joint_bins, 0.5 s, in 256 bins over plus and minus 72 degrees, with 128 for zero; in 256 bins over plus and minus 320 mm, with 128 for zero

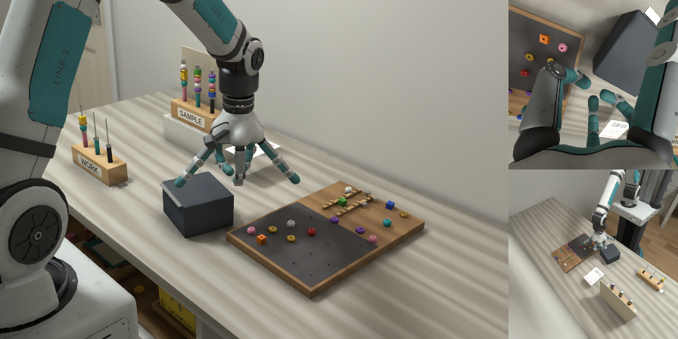R joints -14 23 108 1 50 -40, 550 127 108, 0 1 -100, 60 80 1, 22, tips 0 -19 133, 113 -37 129, 11 15 133, -11 15 133, -113 -37 129. Torso joints 615. Base. Camera -111 -565 622, 64 62 -46, 71 -70 3

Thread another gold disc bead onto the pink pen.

147 136 128 128 119 91 35 128 128 128 128 128 128 128 128 128 128 128 128 128 128 128 128 128 128 128
